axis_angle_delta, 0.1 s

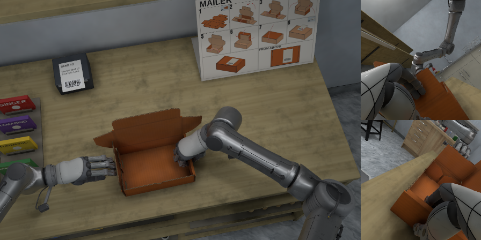R 569 -181 27, 1 0 -100, -8 100 0, 3, tips 18 44 131, 23 64 133, 6 63 133, -11 64 132. L 558 84 91, 1 -74 -67, -1 67 -74, 45, tips 14 -20 134, 24 -81 136, 7 -81 136, -11 -82 131. Base. Camera 162 -68 1298, 40 -8 -91, -20 -98 0

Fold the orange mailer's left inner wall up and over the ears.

right position: 0.0 0.0 -0.3; rotation: -0.79 0.32 0.52 0.2; gripper: 0.0; thumb: 0.2 2.3 -1.2; index: -0.1 -1.5 -0.6; middle: 0.0 -0.5 -0.2; ring: 0.0 -0.5 -0.2
left position: 0.1 -2.6 -0.6; rotation: -0.99 0.14 -0.07 1.2; gripper: 4.5; thumb: 0.0 0.0 0.0; index: 0.0 0.0 -0.1; middle: 0.1 -0.1 -0.1; ring: 0.0 0.0 0.0
base: 0.0 0.0 0.0
